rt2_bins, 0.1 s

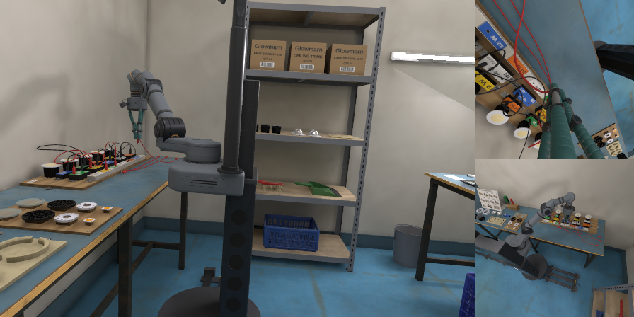R 467 -400 935, -7 8 -99, -98 -19 5, 10. Base. Camera -139 1271 1124, 5 -99 -16, -100 -6 6

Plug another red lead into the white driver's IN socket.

0 141 120 128 116 117 142 255 128 128 128
